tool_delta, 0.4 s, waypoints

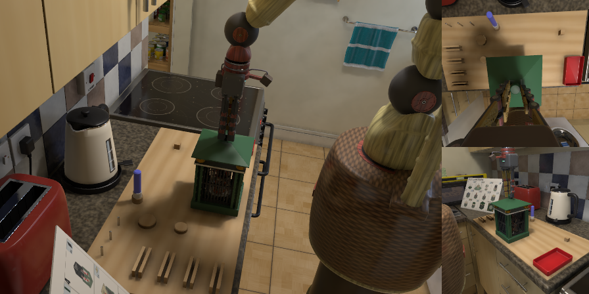R 80 575 986, -1 100 0, 17 0 99, 24. Camera 1738, 6 54 84, 99 -11 0

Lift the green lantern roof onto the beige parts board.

R500502472500500501488
